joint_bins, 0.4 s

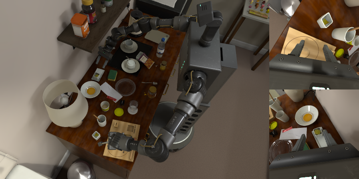R joints 69 16 -91 42 -33 22 -126, 727 -96 147, 31 66 -68, 91 -42 0, 60. L joints 58 67 -88 84 -40 0 -65, 510 489 93, 31 -24 -92, 17 -94 30, 65. Torso joints 840. Base. Camera 342 865 1458, 4 -51 -86, -98 -18 6

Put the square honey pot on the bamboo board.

128 128 128 128 128 128 128 140 130 120 124 120 147 126 76 151 128 128 128 128
